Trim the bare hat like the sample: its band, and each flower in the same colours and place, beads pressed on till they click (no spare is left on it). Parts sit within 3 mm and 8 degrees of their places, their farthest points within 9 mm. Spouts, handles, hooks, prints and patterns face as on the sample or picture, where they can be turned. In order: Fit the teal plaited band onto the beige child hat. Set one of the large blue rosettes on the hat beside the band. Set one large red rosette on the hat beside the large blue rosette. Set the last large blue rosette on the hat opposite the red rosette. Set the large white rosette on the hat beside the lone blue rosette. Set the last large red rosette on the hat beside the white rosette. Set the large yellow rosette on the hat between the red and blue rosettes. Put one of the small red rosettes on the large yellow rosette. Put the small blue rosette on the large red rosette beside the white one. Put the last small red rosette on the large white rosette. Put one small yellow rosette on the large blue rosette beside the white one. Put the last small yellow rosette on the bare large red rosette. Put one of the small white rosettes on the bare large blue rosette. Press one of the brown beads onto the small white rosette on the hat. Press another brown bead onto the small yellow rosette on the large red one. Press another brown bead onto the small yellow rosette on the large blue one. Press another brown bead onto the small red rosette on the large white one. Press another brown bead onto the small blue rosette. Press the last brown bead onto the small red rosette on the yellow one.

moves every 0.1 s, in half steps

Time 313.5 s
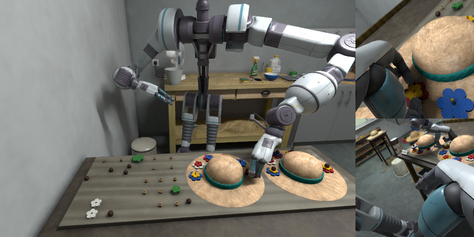C524 R478583509557562554566505425119t521486652i530630654m506630655e406571607 L574627394486599502549505587017t524468633i526415635m509446591e684518462

hold
L500482502t500502500i500499500m500500501
L498460502t500503500
L498430500500502500500t500502500
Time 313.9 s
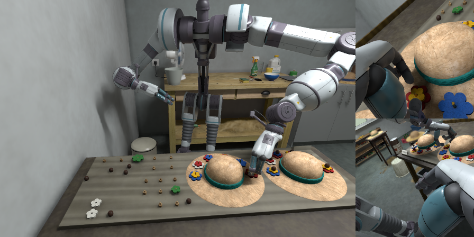C524 R478583509557562554566505425119t521486652i530630654m506630655e406571607 L574622395486599502549505587019t524470633i526415635m509446592e685516463

L492416499e513458507
L463418487500504500500
L428438477502506500500
L403464469502506500500
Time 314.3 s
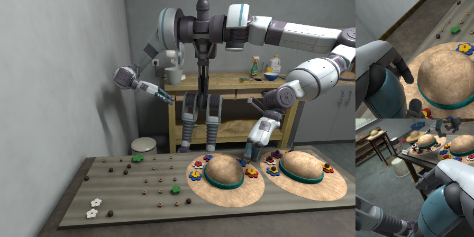C524 R478583510557562554566505425119t521486652i530630654m506630655e406571607 L567608393486599503552505585020t524470633i526414635m509446592e684512460

L393480464500504500500
L391492464500504500500
L391496466500504500500
L393498466500504500500e421530428
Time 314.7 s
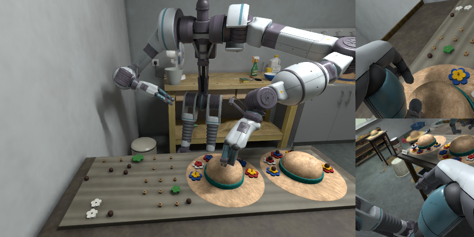C524 R478583509557562554566505425119t521486652i530630654m506630655e406571607 L542606385486599504555504584020t524470633i526414635m509446592e671520446

L393500464498504500500e417526430
L391500462498506500500
L391500464
L393498464498504500500
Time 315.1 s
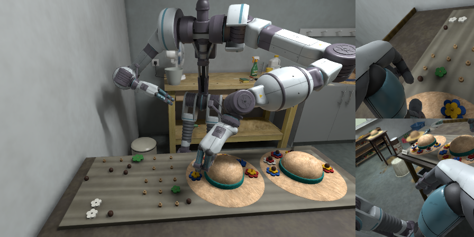C524 R478583509557562554566505425119t521486652i530630654m506630655e406571607 L520606377487599505557504582020t524470633i526414635m509446592e653525432

L393500466498504500500e408520449
L393500466498504500500e404516451
L391500466498504502500e402514455
L391500466498506502500
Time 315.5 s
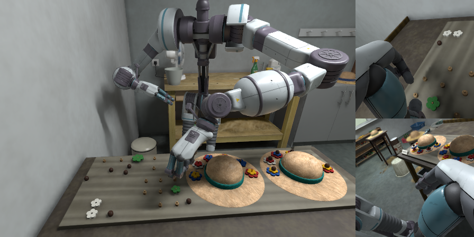C524 R478583509557562554566505425119t521486652i530630654m506630655e406571607 L498606370487599505560504580020t524470633i526414635m509446592e633529422

L393500464
L393498464498504500500
L393500464498504500500e392504474
L391500464498504500500e390500478
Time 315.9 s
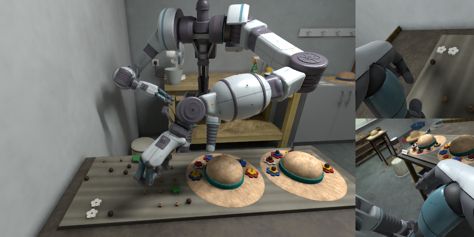C524 R478583509557562554566505425119t521486652i530630654m506630655e406571607 L479606364487599505562504578020t524470633i526414635m509446592e612531415

L393498464498504500500e388500482
L393504466500504500500e387504488
L393506464498504502500e385504494
L393512464498504502500e382506501
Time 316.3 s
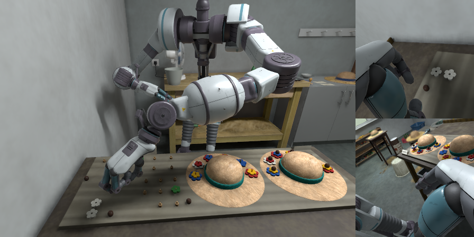C524 R478583509557562554566505425119t521486652i530630654m506630655e406571607 L457606357487599506565504576020t524470633i526414635m509446592e588531412

L399528465498504500500e378512509
L409550468498504500500e383524519
L424566471496504502500e392532528
L451578482e416538532
